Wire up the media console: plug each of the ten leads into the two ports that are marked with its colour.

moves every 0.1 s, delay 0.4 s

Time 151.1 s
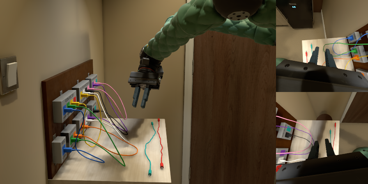C511 R512569616487580559598501520022e573478687 L502567516479580443406499533022e565477440

R506545514 L507546491500495500500e492529508
R503541512 L502542488500498500500e495526503
R502531514 L501532484
R503522516 L501523482
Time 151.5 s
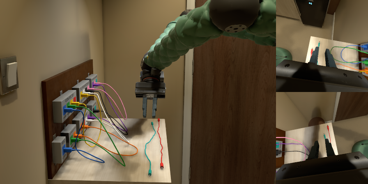C511 R518582628503580560600500496022e576487695 L512582515496580440400500507022e562487441

R503514514500500501500 L501514485
R502509510 L501508489
R501504506 L500504494
L500501497
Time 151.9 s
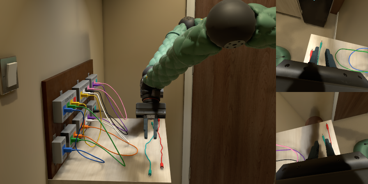C511 R518596634504580560600499495022e576493697 L512596509497580440400500505022e561494440

hold
hold
hold
hold
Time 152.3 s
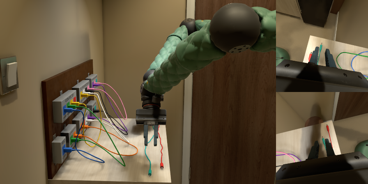C511 R519600638503580560600500495022e578496699 L512600506497580440400500505022e562496437

hold
R501498499 L501499499
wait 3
R501503501500499500500 L500503497
R502509503500498500500 L500508494
R502517507500496500500 L500517489e498513502
R502525510500495500500 L500525486e498516502
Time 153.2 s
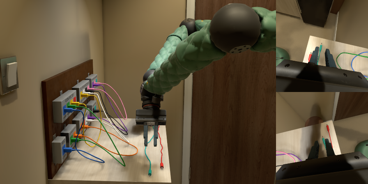C511 R519600637503580560600500495022e578496699 L512600505497580440400500505022e563497437

R502529509501495500500e495516494 L500529488500501500500e497520503
R502529505e493518492 L500530492e496521507
R501525502500498500500e492517490 L500526495
R502523501 L501522498
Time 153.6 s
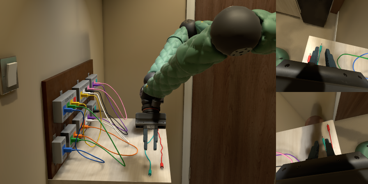C511 R519604639501580560600500498022e578498700 L511604503497580440400500505022e563499436

R501515500 L502515500
R501510500 L501509500
L501504500
hold
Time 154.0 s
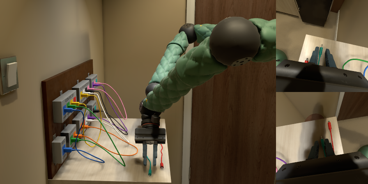C511 R519618642498580560600500503022e576504698 L511618499497580440400500506022e562506437

hold
R501500499500500500478 L501500500500500500478
hold
hold
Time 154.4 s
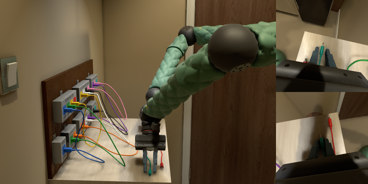C511 R519622642498580560600500503022e576506698 L511622499496580440400500506022e562508437

hold
hold
hold
hold
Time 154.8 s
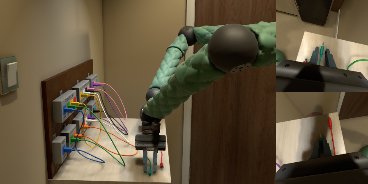C511 R519622642498580560600500504010e576506698 L511622499496579439400500506021e562508438

hold
R501493500 L501493500
R501484499 L501484500
R501469498e499498497 L501469501e500486499
R502458497e502483502 L502459502e501480499
R502453498e503475502 L502453503e501480499
R501451499500499500500e503476501 L502452506500501500500e501479501
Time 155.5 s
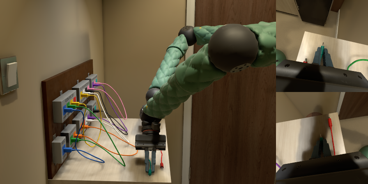C511 R519621642498580560600500504009e577505698 L511621499496580440400500506009e562507437

R500455502500497500500e506479504 L500457515500504500500e497481509
R498458506500494500500 L497461528500507500500e492483519
R496468511500490500500 L497472541499511500500e486489531
R496479514500487500500 L497484549499515500500e483496538
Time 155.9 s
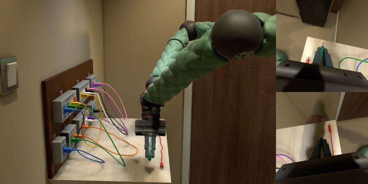C511 R519606641498580560600500504009e579497701 L511606500496580440400500506009e564499434

R496484517500486500500 L496489554500516500500e483499540
R496484516501485500500 L496490556501517500500e484499541
R497485516501485500500 L496491554500517500500e485499543
R497485514500486500500 L496491553500516500500e486501544
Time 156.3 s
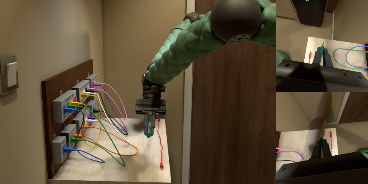C511 R518588644491580559599500516009e586486708 L510589514488580441402500520009e560489444

R496485514500486501500 L496491554501516500500e488501542
R496485515500485501500e519507519 L497492554501517500500e490501541
R496485515500485500500e521516522 L497492553500517500500e491502543
R496486516500485500500e521512519 L496491554500516501500e492502542
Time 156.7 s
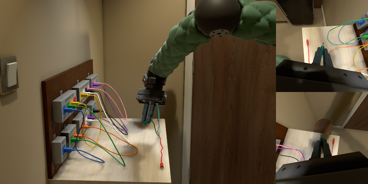C511 R516582652478580556593500537009e594481715 L507586538474579445410500544009e554487461

R496485515500485500500 L496491555501517501500e494501541
R496485514500486500500 L497491554501517500500e495503540
R496484514500486501500 L496490555500517500500e496504541
R497485515500485501500 L496491555500517500500e497504541
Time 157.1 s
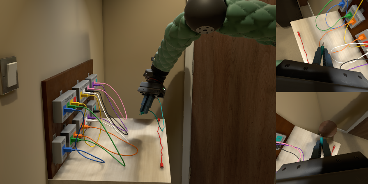C511 R513576659466580549582500557009e605484726 L505582563461580453424501565009e551485478

R496484515500484500500 L497491556501517500500e498506541
R496485515500485500500 L497490555501517500500e499506540
R497485514500486500500 L497491554501517500500e500507539
R496484515501485500500e521512513 L496491556501517501500e501508540
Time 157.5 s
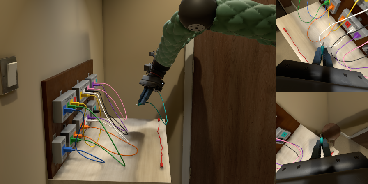C511 R511571665457580542570500571009e614483731 L503579584452580463440501580009e550484490

R493485514500485500500e520518513 L493495555500517501500e502511540
R490487513500484501500 L488499553500517500500e503514539
R483488510500484501500 L480508546501516500500e502522534
R475491506500485500500 L471517537501515500500e501530531
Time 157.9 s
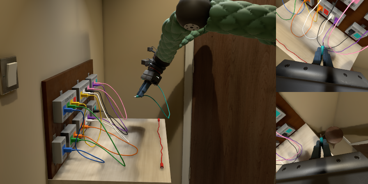C511 R509564673448580529549500587009e628485740 L501576612444580478465500594009e550483509

R470495500500487500500 L464525521501512500500e500534525
R468498496501489500500 L460532510501509501500e500540520
R468500494500491501500 L459535503501507501500e501540519
R469500494500492501500 L461533499501505501500
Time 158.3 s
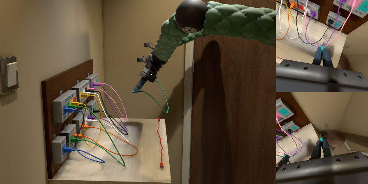C511 R503560678442580516527500596009e633487743 L493578634440580492488501599009e551490523

R473500496500494500500 L463527498501504501500
R476500496500495500500 L465523499500503500500
R481501498 L468513499500502500500
R487501499 L473504498e507523524
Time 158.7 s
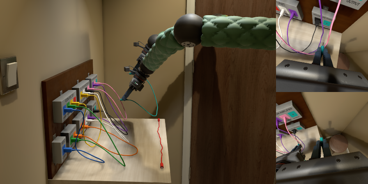C511 R488560677440580507512500599009e625486738 L476592639440580501501500600009e551502528

R491500499 L480500497
R495499498 L487498499
R498499498500499500500 L493498498
hold
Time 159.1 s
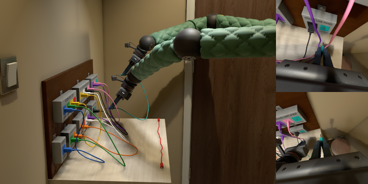C511 R479561677440580503506500600009e620486736 L463601640440580503506500600009e551511532

hold
hold
hold
hold
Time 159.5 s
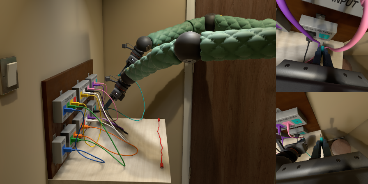C511 R475562676440580503505500600009e617486734 L456601640440580503506500600009e552513535

hold
L502498498
hold
L501498498
hold
L501498499
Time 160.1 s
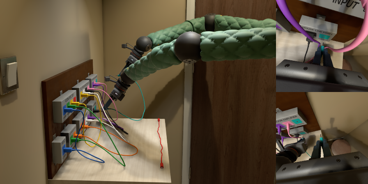C511 R475562676440580503505500600009e617486734 L456601640440580503505500600009e552513535

L497498499
L493498499
L491498499
L491498500
L492498500
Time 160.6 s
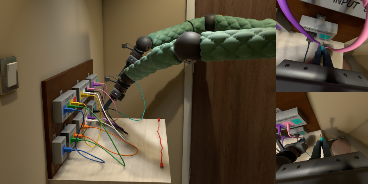C511 R475562676440580503505500600009e617486734 L455601640440580503505500600009e553514536

L492497499
L491497498
L488498499
L492499499
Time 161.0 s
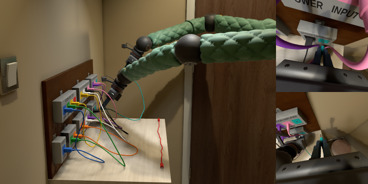C511 R475562676440580503505500600009e617486734 L451601640440580503505500600009e553516538

L494498499
L495498499
R501498499 L494498499
hold
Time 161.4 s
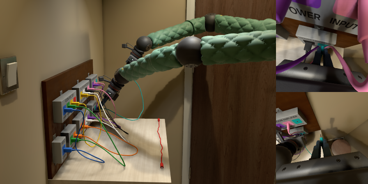C511 R475562676440580503505500600009e617486734 L447601640440580503505500600009e554518541

hold
hold
hold
L495498499
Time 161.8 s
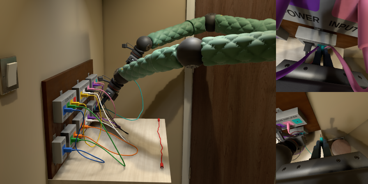C511 R476562676440580503505500600009e617486734 L447601640441580503505501600009e555519542

L498498499
L502498498501500501511
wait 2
L502498499
L504497499e507508515
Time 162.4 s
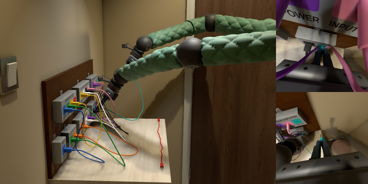C511 R475562676440580503505500600009e617486734 L447601640440580503505500600009e555519541

L508493498
L513487498
L523479498500500500500
L533472497
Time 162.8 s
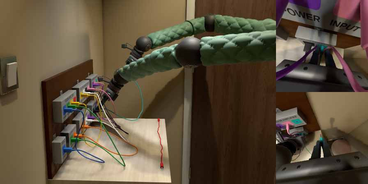C511 R475562677440580503505500600009e617486734 L447601640440580503505500600020e554519541

L539468497e495477486
L541466496e497475489
L542465496e498477489
R501499498 L541468495e499480489
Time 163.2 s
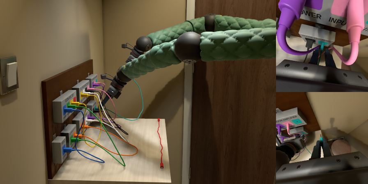C511 R475562676440580503505500600009e617486734 L454595640440580503505500600020e552509533

R497500489 L538467487500499500500e499477485
R494504478 L533471476500497500500e499480479
R489506464e467500478 L522477461500495499500e498485471
R485508455e460499472 L512484452500494499500e498490467
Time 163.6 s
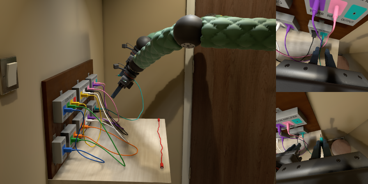C511 R475562676440580503505500600009e617486734 L471581639439580503505500600020e550494523

R482508456 L505489450500494499500e498495468
R481506465 L504493455500494499500e499498473
R478502480 L503493465500495500500e500498479
R477500493 L503494473499496500500
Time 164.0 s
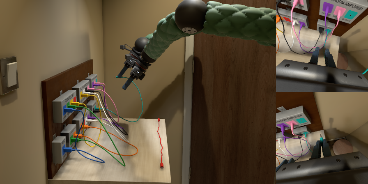C511 R471564665440580503505501600009e606485726 L483570626439579500500500600020e550483508

R482499500 L503496482
R487498500 L502496487500498500500
R493497499 L502497492
hold
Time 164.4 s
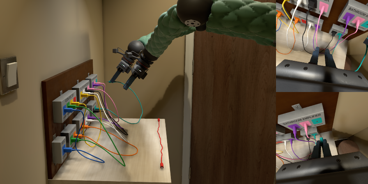C511 R463567653440580503505500600009e598485719 L484568611440580497493499600020e550479498

hold
hold
hold
hold
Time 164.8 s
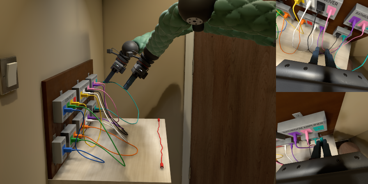C511 R456567653440580503505500600009e594485716 L485567605440580494490500600020e550478493

hold
R497498499
R492498499
R490498499
R490499500
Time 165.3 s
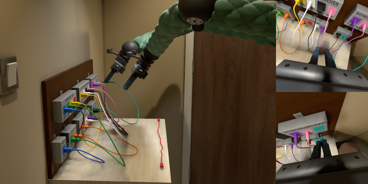C511 R456567653440580503505500600009e594485716 L484567605440580494490500600020e550478493

R492498500
R493498500
R492498499
R491498500
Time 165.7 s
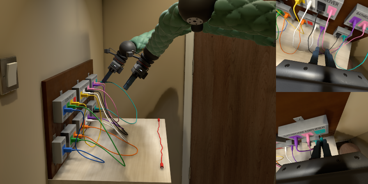C511 R452568653440580503505500600009e591486713 L484567605440580494490500600020e550478493

R491498500
R491498500
R491498501
R491499500
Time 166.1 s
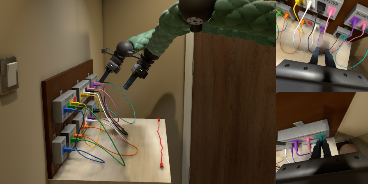C511 R449567653440580503505501600009e590487712 L485567605440580494490500600020e550478493

hold
hold
R498499500
R501499500501500503511
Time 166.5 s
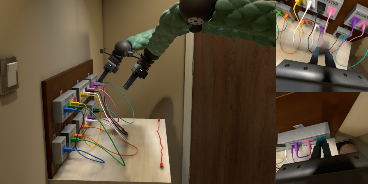C511 R448567653442581503505500600009e588487710 L485567605440580494490500600020e550479493

R502499499501500502500
R502498499
hold
R504496499
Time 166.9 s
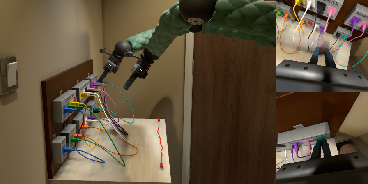C511 R448567653441580503505500600009e588487710 L484567605440580494490500600020e550479493

R508494499
R514491499
R526486497500501500500e507495506 L502498497500499500500
R536482496500503500500e513492511 L503499494500498500500
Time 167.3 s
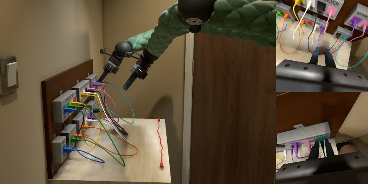C511 R448568653440580503505500600020e589487711 L484567605440580494490500600020e550478493

R542483495500508500500e513494511 L507498485500493500500
R543488494500513500500e509495507 L512498476500488500500
R537495493500516500500e502497501 L514499470500485500500
R531500494500518499500 L515500468500483500500
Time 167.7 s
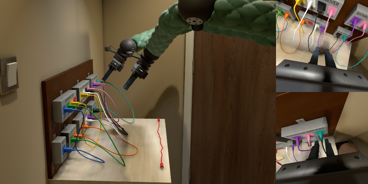C511 R458563653440580505507500600020e595483717 L485567604440580493489500599020e550478493

R527503494500519499500 L516501468500483500500e500502495
R527503494500519499500 L516500467500483500500
R528503495500519500500 L517498467500482500500
R528502495500519500500 L517499468500482500500
